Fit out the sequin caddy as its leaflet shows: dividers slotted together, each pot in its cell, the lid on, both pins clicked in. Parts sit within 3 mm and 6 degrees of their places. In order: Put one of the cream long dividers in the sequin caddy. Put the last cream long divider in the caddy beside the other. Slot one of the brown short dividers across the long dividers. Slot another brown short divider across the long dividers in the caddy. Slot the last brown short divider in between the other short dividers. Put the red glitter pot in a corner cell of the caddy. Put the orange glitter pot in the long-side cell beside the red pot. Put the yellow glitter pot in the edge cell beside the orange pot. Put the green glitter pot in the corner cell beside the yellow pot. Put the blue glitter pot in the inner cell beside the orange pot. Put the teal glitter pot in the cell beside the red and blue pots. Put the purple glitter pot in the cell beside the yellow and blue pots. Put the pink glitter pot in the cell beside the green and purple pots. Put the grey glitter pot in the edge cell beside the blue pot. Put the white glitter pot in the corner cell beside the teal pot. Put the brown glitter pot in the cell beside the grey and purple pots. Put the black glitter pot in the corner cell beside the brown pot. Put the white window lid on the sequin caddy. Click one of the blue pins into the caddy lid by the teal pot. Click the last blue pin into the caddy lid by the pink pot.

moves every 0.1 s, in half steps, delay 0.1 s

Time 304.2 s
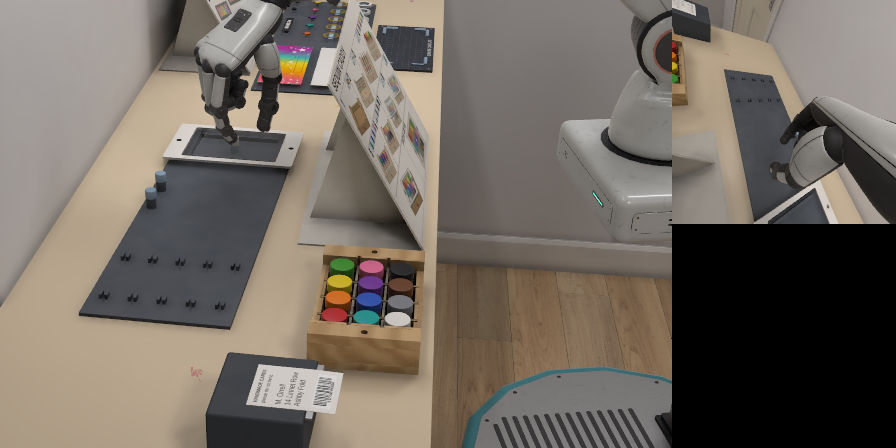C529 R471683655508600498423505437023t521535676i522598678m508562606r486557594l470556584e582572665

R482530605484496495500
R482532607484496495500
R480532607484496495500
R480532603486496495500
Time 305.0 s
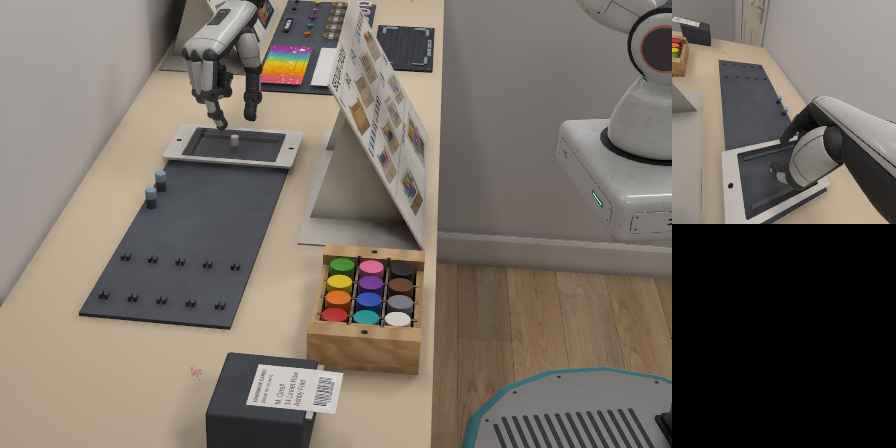C529 R463696696517596476427496431023t521535676i523598679m508561606r486557594l470556584e562605693

R498504506
R500504504
Rm499500500
hold
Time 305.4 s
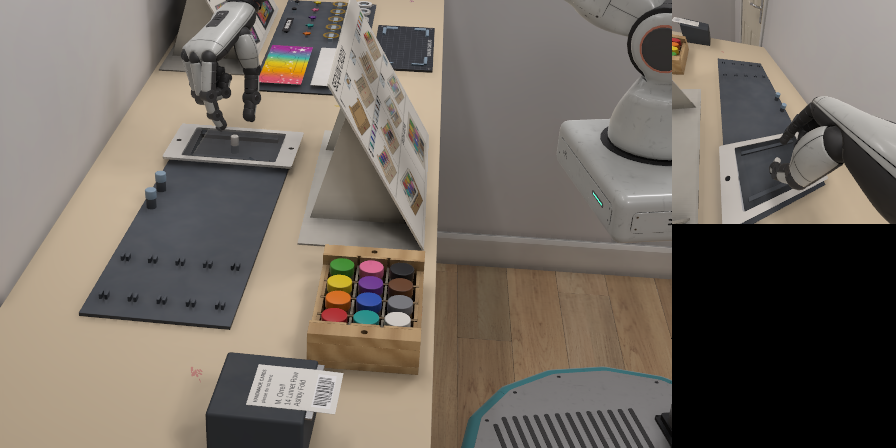C529 R463698698518595476427496432023t521535676i523598679m508561606r486557594l470556584e561610695

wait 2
Ri500500499
R502496496
hold
R502498496
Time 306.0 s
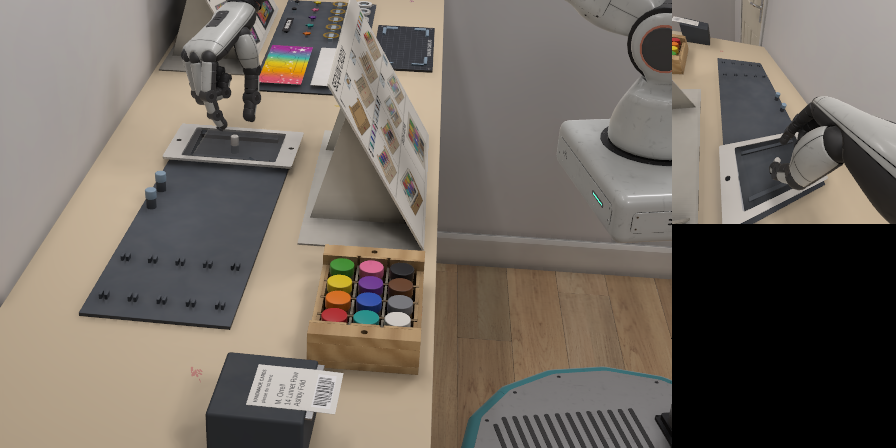C529 R463698698518595476427496432023t521535676i523597678m507561606r486557594l470556584e561610695

Ri500500501
hold
Ri501500500m499500500
hold
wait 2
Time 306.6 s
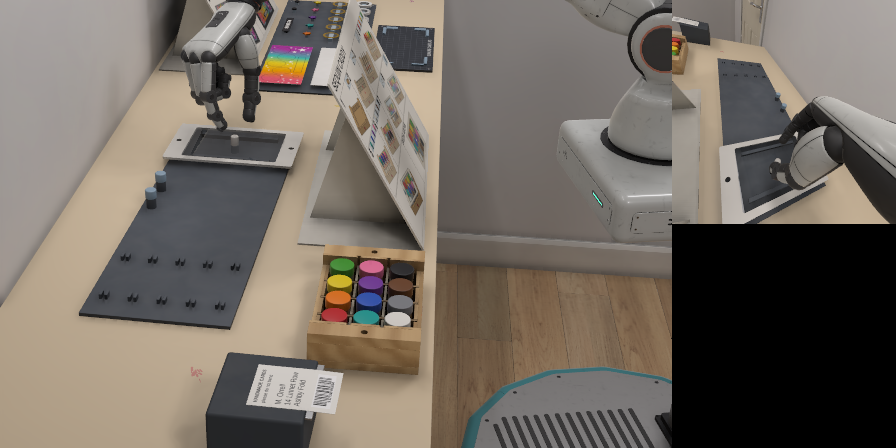C529 R463698697518595476427496432023t521535676i525598678m506561605r486557594l470556584e561610695

R502502504i499501500
R500510508500498502500t500504500i499498500
R500524506
R502536502t500504500i500497500
R502534500t500504500i500497500
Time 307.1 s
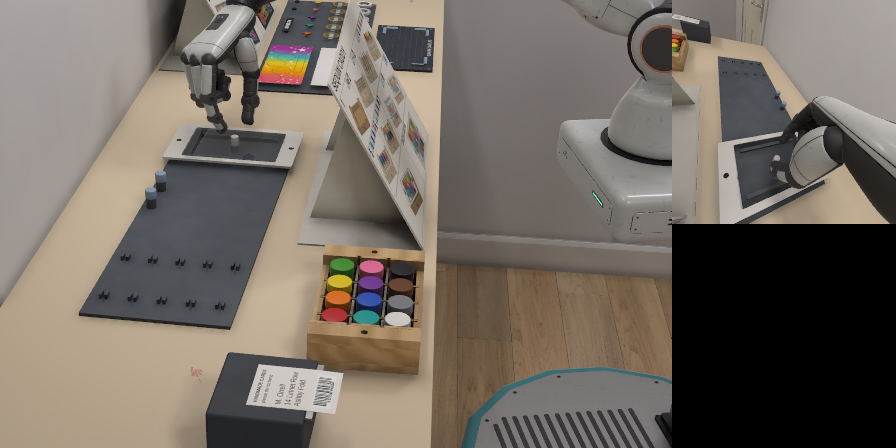C529 R463700699517595476428496431019t521538676i524597678m506561605r486557594l470556584e561612696

R502522500i500497500
R502510498500500500500t500503500i500497500
Rt500503500i500496500
Rt500503500
